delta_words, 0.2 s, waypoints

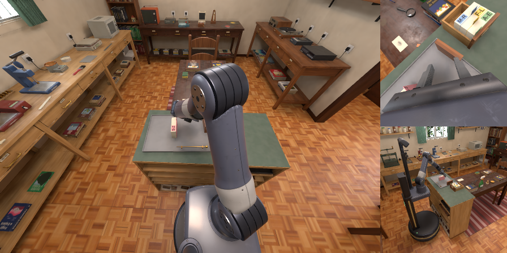R 41 580 538, 41 76 50, 82 -8 -56, 52. Base. Head 1 51. Camera 1598, 0 78 62, 100 0 0

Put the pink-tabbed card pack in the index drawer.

R left 49 down 1 near 20 tipaway 1 ccw 11 tipleft 1 B501499500 E500499
